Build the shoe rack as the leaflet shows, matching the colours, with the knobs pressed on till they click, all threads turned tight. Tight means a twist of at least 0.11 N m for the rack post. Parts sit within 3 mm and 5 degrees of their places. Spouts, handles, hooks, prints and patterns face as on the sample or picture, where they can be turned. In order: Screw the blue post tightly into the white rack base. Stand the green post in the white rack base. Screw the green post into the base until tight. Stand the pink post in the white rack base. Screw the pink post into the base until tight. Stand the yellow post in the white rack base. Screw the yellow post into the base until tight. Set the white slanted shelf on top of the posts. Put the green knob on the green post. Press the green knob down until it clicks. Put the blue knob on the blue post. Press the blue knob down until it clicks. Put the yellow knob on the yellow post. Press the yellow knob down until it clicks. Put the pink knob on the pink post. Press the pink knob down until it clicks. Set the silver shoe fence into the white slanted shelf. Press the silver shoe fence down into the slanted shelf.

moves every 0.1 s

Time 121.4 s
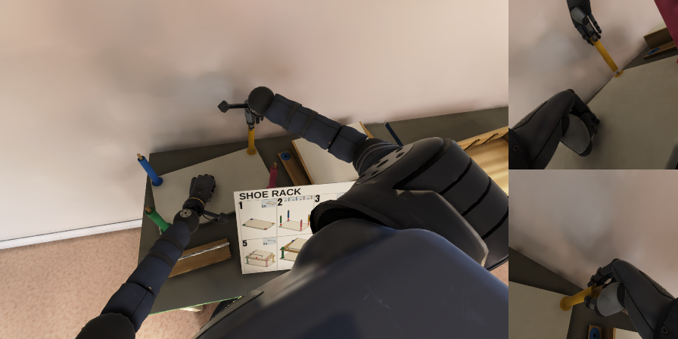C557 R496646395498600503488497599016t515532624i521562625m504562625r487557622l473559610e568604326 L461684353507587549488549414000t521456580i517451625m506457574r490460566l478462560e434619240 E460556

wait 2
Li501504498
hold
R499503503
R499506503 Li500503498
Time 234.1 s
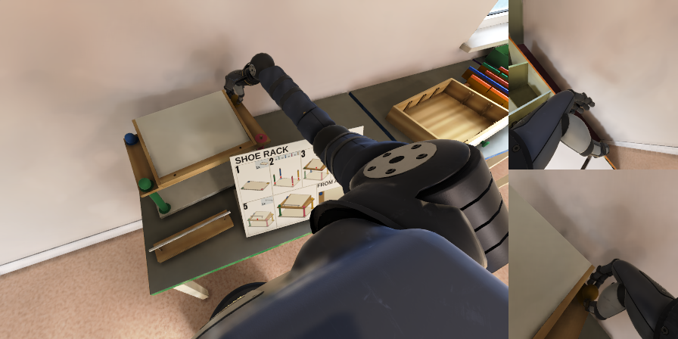C557 R482638421492599510437487576024t515527624i523566625m506567625r490543556l478541551e546602334 L339614220448576537563564456078t515499624i521407626m504407625r488406622l472405607e401541135 E460556

hold
hold
Rt501506498i499497499m500498499
Rt500501500i500501500m500501500
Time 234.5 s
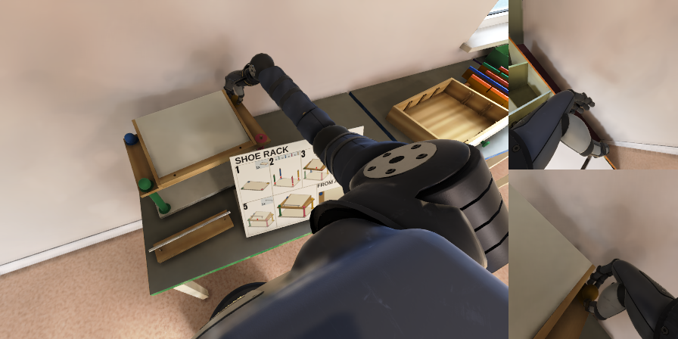C557 R482639421492599510437487576025t515526624i523566625m506566625r490543556l478541551e546602333 L339614220448576537563564456078t515499624i521407626m504407625r488406622l472405607e401541134 E460556

Rt500499500i500502500m500502500
Rt500498500i500503500m500503500
Rt500498500
hold
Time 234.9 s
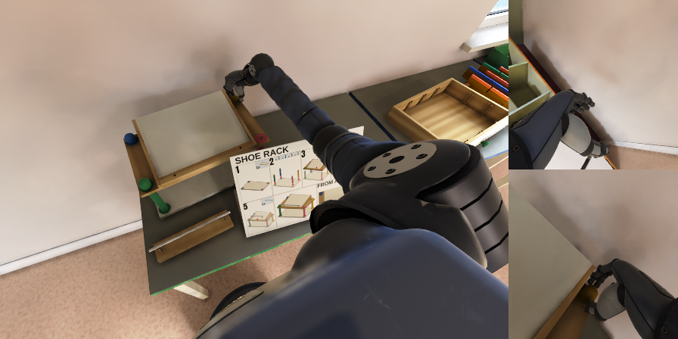C557 R482639421492599510437487576030t514524624i523569625m506569625r490543556l478541551e546602333 L339614220448577537563564456078t515499624i521407626m504407625r488406622l472405607e401541134 E460556

R501497499i500501500r500499501l500500501
R502491498
R503490499m500501500r500498504l500499501
Ri500501500l501497503
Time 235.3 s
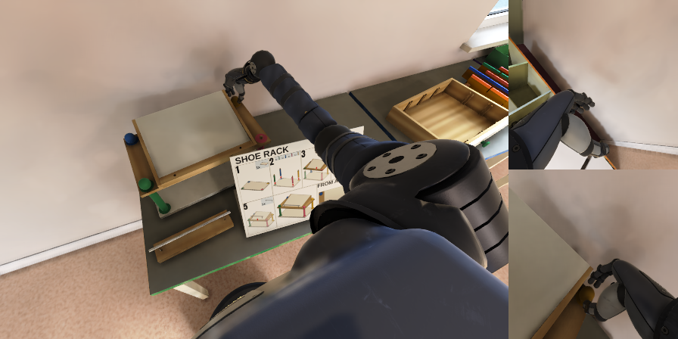C557 R482636421492599510437487576032t514523624i523570625m506570625r490542557l478541552e547602333 L339614220448577537563564456078t515499624i521407626m504407625r488406622l472405607e401541134 E460556

R501499500t501499500r500497504l501499503
Rr500499506l501498503
Rl501500505
R500499499t500508500i500493500m501493500r500501504
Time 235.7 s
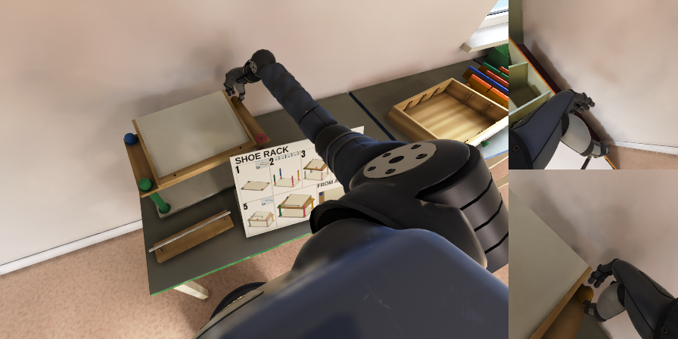C557 R482636421492599510437487576033t515522624i523571625m506571625r490540564l479539556e547602333 L339614220448577537563564456078t515499624i521407626m504407625r488406622l472405607e401541134 E460556

R500497499t500511500i500489500m501489500
Rt500511500i500489500m500489500r500500501
Rt501509498i500496499m499496499r500500499
R500500500t500500501i500498500m500498500r500500501l500500501
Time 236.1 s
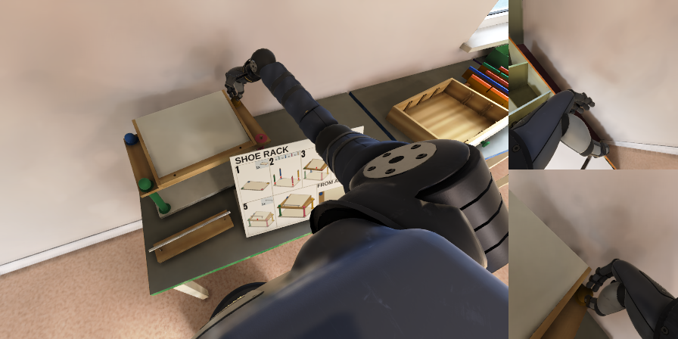C557 R482635420492599510437487576010t515534624i523560625m506560625r490540566l479539559e547602334 L339614220448577537563564456078t515499624i521407626m504407625r488406622l472405607e401541134 E460556

R500501500t500504499i500497499m500497499r499500500
R500504500t500504498r500500499l500500499
R500508499t500504498r500500497l500500498
R501513499l500500498
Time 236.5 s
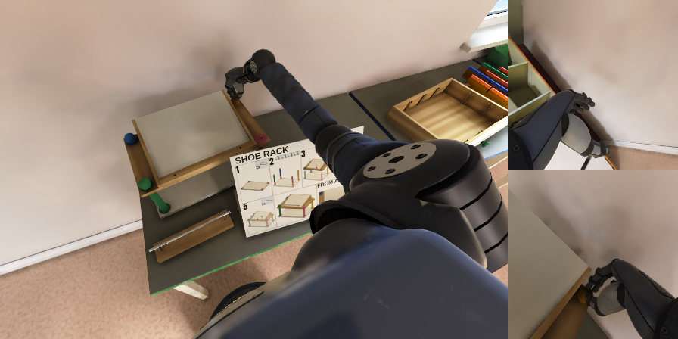C557 R482635421491599511437486576008t515536623i523557624m506559624r490540565l479539558e547602334 L339614220448576537563564456078t515499624i521407626m504407625r488406622l472405607e401541135 E460556

R501520499499499499500l500500498
R501523499
R501523499
R501523499497500498500
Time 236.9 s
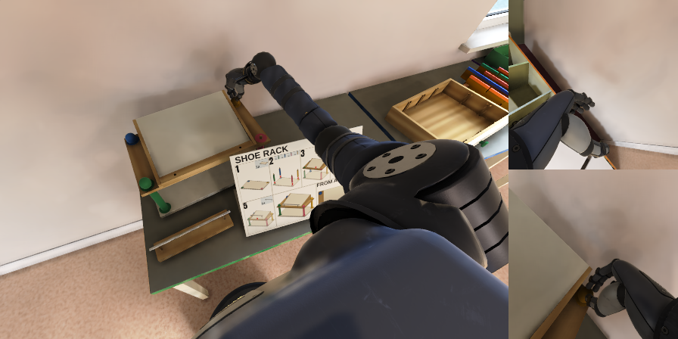C556 R482636422490599512436484576008t515535623i524557624m506560623r490540563l478539557e547603335 L339614220447576538563565456078t515499624i521407626m504407625r488406622l472405607e400541136 E460556

hold
hold
R501524499
R501527499
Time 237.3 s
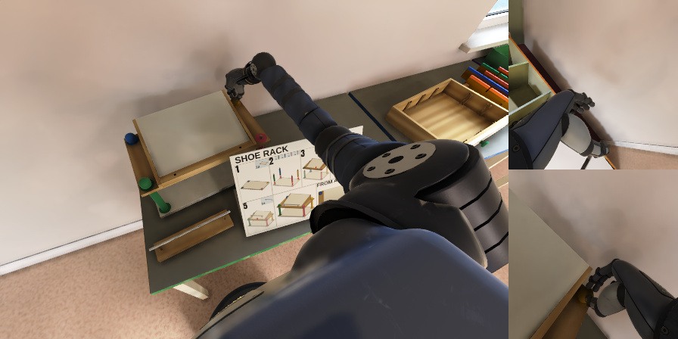C556 R482636422490599513437484576009t515535623i524558624m506560623r490540563l478539557e547603335 L339614220447576538563565456078t515499624i521407626m504407625r488406622l472405607e400541136 E460556

hold
hold
R501527499
hold
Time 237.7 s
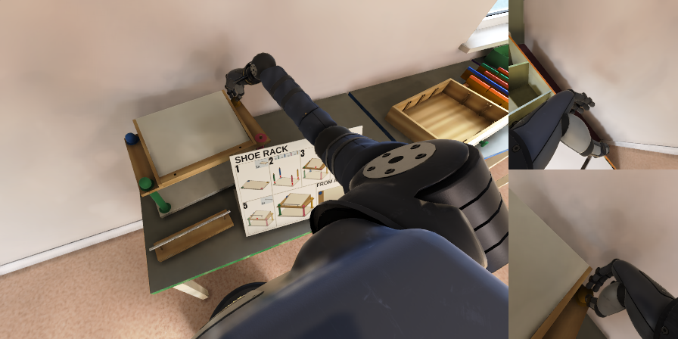C556 R482636423490599513437484576009t515535623i524558624m506560623r490540563l478539557e546603335 L339614220447576538562565456078t515499624i521407626m504407625r488406622l472405607e400541136 E460556

R501526499t501503500m500498501
R501517499t500498501i500504501m500502501r500500501l501500501
R501508499t500489502i501513502m500511502r500500502l501500502
R501503499t500483501i500518501m500516502
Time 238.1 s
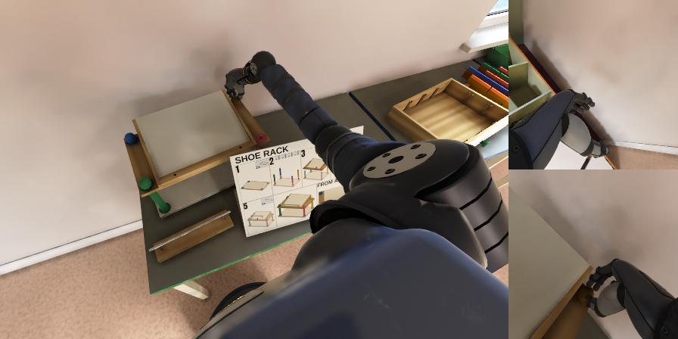C557 R482636421492599510436487576021t515530624i524566626m506566625r490540564l479539558e547602333 L339614220448577537563564456078t515499624i521407626m504407625r488406622l472405607e401541134 E460556

R501497500t500482501m500516501r500500502l500500502
R504485499500501500500m500508500
R510479498500502500500t500496500i500503500
R526486499500504500500
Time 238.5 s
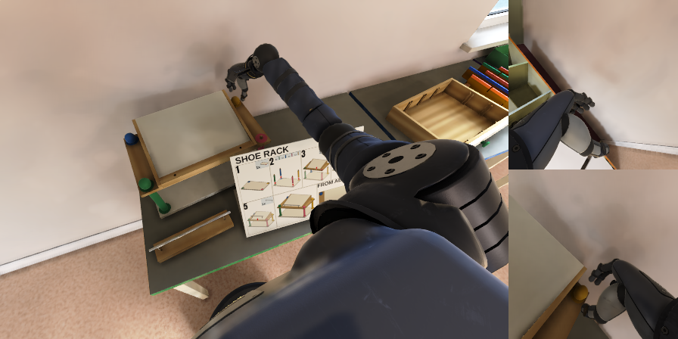C557 R485631420492599510437487577045t515517624i524576625m506577625r490540566l479539559e549601334 L339614220448577537563564456078t515499624i521407626m504407625r488406622l472405607e401541134 E460556

R543495500500505500500
R552502500499506500500
R553505500499507500500
R552506499500507500500
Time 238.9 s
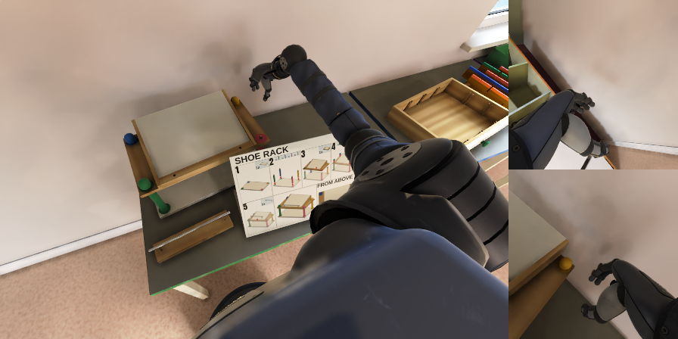C557 R505631420493599510445488583046t515516624i524577625m506577625r490540566l479539559e564601329 L339613220448576537563564456078t515499624i521407626m504407625r488406622l472405607e400541134 E460556

R552506498500507500500
R552507499500507500500
R552507500500506500500
R553508500500507500500
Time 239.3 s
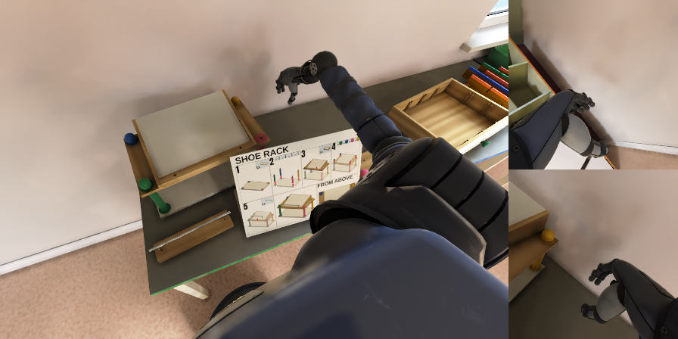C557 R529634419494599511454487588046t515516624i524577625m506577625r490540566l479539559e578600322 L339614220448577537563564456078t515499624i521407626m504407625r488406622l472405607e401541134 E460556

R553508499500507499500
R552507498499507499500e519498485
R552506498500507500500
R552508496500507500500
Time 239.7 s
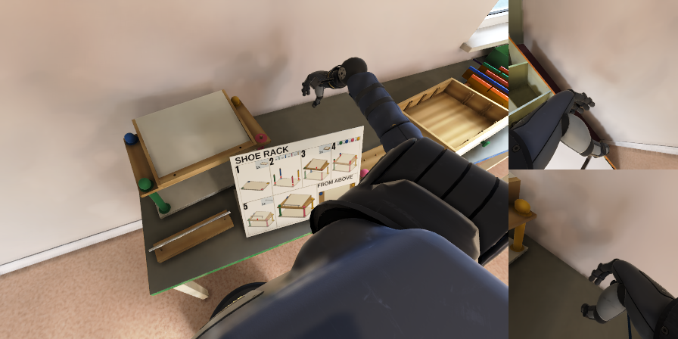C557 R555637418495599512465487593046t515516624i524577625m506577625r490540566l479539559e587599315 L339614220448577537563564456078t515499624i521407626m504407625r488406622l472405607e401541134 E460556

R552508493500507499500
R551508488500507499500
R549508483499507500500
R544507474499507500500
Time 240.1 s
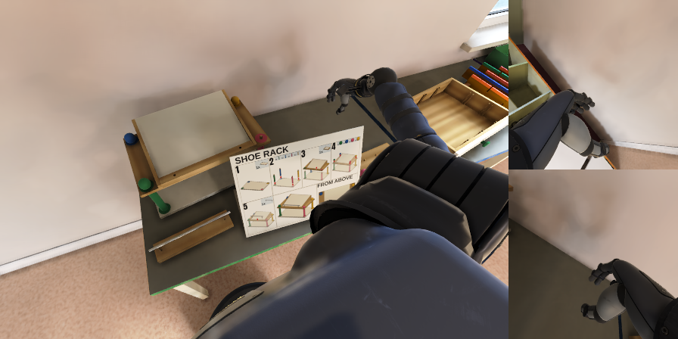C557 R577641412496599512475488596046t515516624i524577625m506577625r490540566l479539559e594598306 L339613220448576537563564456078t515499624i521407626m504407625r488406622l472405607e401541134 E460556

R538507466500508500500
R532507459500508499500
R527506456500507499500
R525506454500507500500
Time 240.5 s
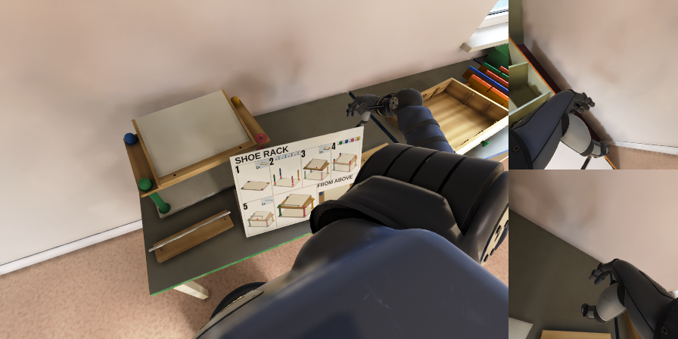C557 R591643393498599513486487598046t515516624i524577625m506577625r490540566l479539559e599602287 L339613220448576537563564456078t515499624i521407626m504407625r488406622l472405607e401541134 E460556

R525507454499507500500
R525508455499507500500
R524512456500507500500
R521522461500507500500
